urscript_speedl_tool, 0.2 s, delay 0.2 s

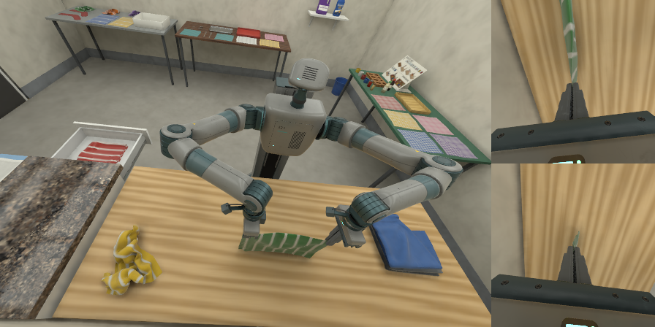R 79 698 225, 0 100 -8, 6 8 99, 2. L 403 699 207, 0 100 -8, 6 8 99, 2. Base. Camera 1752, 8 77 63, 99 -11 0

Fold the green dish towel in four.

speedl(in_tool([0.002, -0.167, 0.025, 0.19, 0.00, -0.01]), a=5) # right
rq_move(255) # right
speedl(in_tool([-0.001, -0.168, 0.027, 0.17, 0.01, -0.01]), a=5) # left
rq_move(255) # left
set_base([0.000, 0.000, 0.00])
